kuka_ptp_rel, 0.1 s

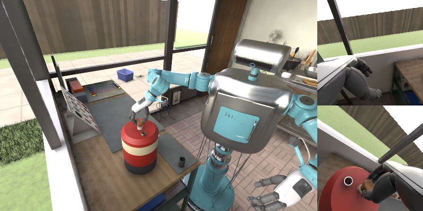R joints 91 77 -71 120 59 -98 81, 451 -424 323, 0 1 -100, 71 -70 -1, 25, tips 15 27 124, 21 68 125, 4 66 125. L joints 72 35 -43 96 70 -75 49, 564 103 358, -9 -54 -84, -98 18 0, 50, tips 15 -14 124, 21 -79 125, 4 -79 126. Torso joints 351. Base. Camera 949 -44 832, -73 -41 -55, -51 86 5

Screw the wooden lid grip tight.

R: PTP_REL {A1 0.00, A2 -0.06, A3 -0.02, A4 -0.06, A5 -0.02, A6 0.00, A7 -0.01}
R: GRIP(9.7)
R: SET_thumb({thumb_x 0.4, thumb_y 3.1, thumb_z -2.0})
R: SET_index({index_x 0.2, index_y -1.4, index_z -1.0})
L: PTP_REL {A1 0.00, A2 -0.02, A3 -0.01, A4 -0.08, A5 0.01, A6 0.02, A7 -0.06}
L: GRIP(50.1)
